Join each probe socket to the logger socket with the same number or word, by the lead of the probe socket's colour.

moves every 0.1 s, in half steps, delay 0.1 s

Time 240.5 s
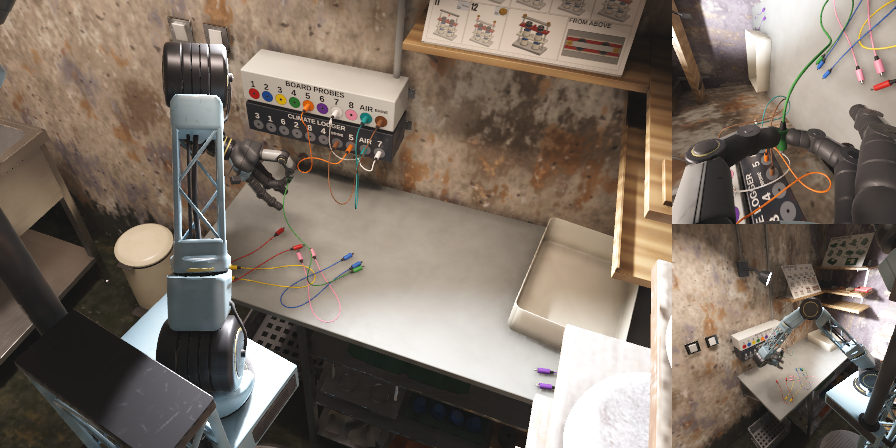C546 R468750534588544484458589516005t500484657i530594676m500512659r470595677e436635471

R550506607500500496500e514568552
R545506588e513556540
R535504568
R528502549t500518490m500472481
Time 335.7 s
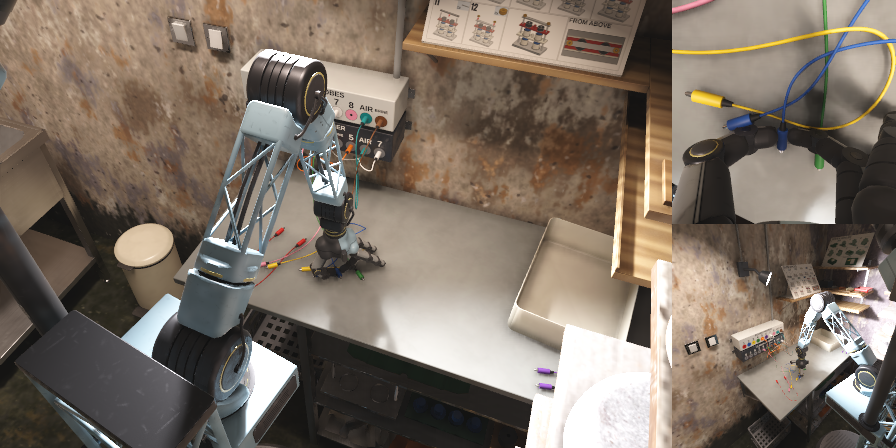C546 R498812498503600501593497536010t500481657i530625657m500514660r470625657e478634462

Rt500508495i500496503m500484490r500494505
Rt500514491i500493506m500475482r500493506
Rt500516490i500493506m500474481r500493506
Rt500517491i500492506m500473482r500492506
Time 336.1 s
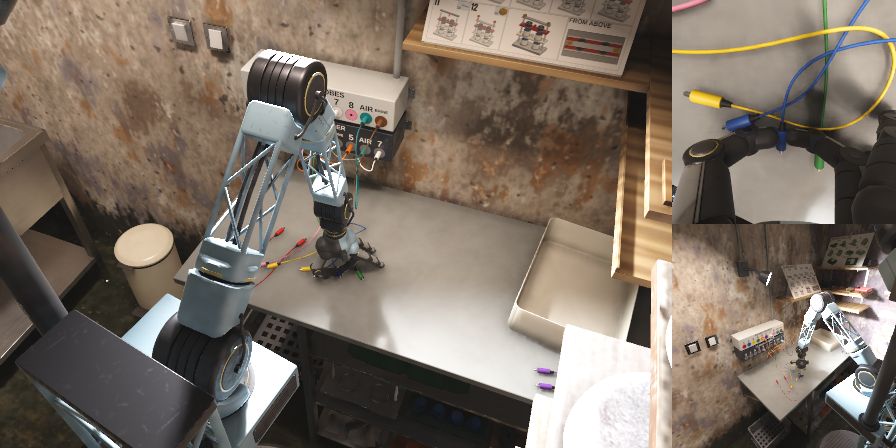C546 R499812498503600501593497536006t500482656i530620661m500511659r470620661e478634462

Ri500492506r500492506
Ri500492506r500492506
Ri500492505r500492505
Ri500492505r500492505
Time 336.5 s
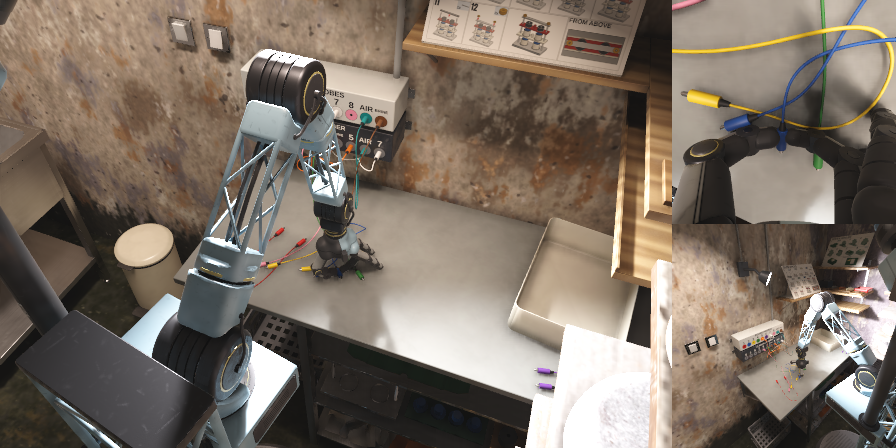C546 R499812499504600502593496536005t500483656i530615665m500511659r470615665e478634462

Rt500518490i500492505m500472480r500492505
Ri500492505r500492505
R497496499
R497486499
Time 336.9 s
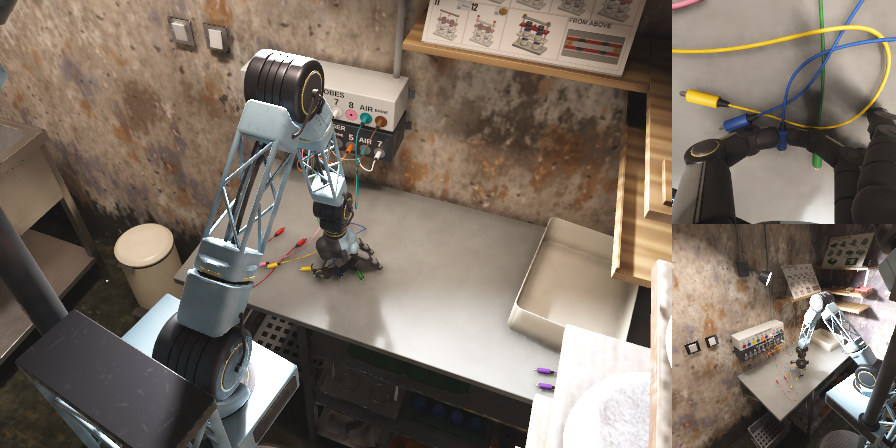C546 R499812499505600502593495536005t500483656i530611667m500511659r470612667e477634462

R497470499i500492505m500471480r500492505
R499450498i500492505r500492505e502464461
R496420491i500492504r500492504
R491394478
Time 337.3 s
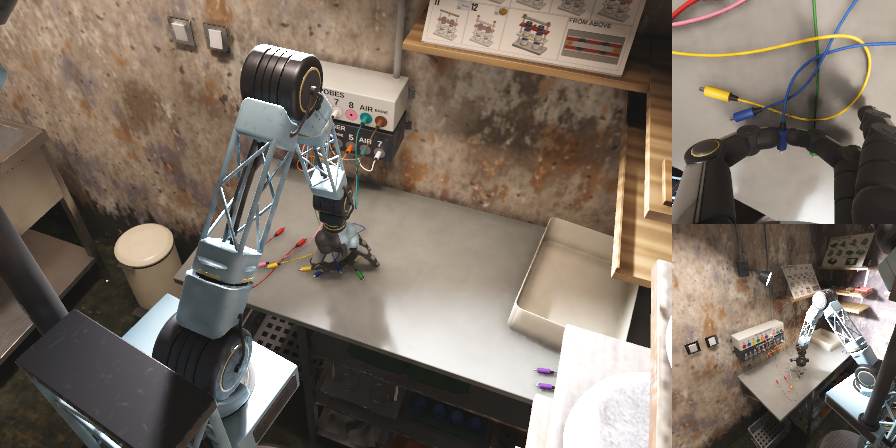C546 R499804498504600502593496536005t500483656i530602673m500511660r470602673e476630458

R483388455500496500500t500517490r500496502
R477398430500492500500i500497501r500496502
R482402427498482501500
R495392444498466501500
